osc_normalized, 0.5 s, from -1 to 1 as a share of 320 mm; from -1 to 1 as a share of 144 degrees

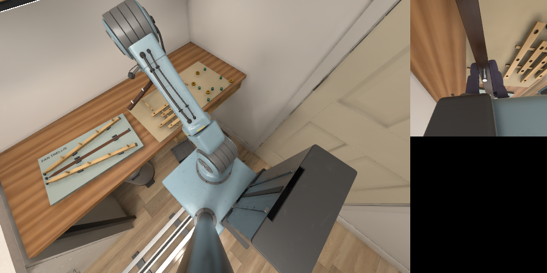R 634 -104 997, 0 0 -100, -94 -34 0, 17. Base. Camera -17 140 1546, 30 -32 -90, -72 -69 0

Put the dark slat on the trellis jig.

[-0.050, 0.274, -0.002, -0.001, -0.001, 0.185, 1.00, 0.000, 0.000, 0.000]
